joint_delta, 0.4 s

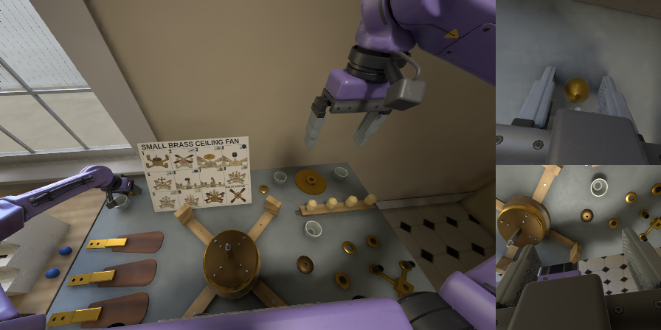R joints 150 50 71 106 6 -137 108, 372 -203 460, 0 0 -100, 0 -100 0, 94. L joints 99 59 46 70 -61 -47 18, 595 493 16, 31 0 -95, 2 -100 0, 49. Torso joints 759. Base. Camera 129 -7 673, 66 -6 -75, -9 -100 0

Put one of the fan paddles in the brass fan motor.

R500500500501500500500500 L527510495516498480512499 B500500500
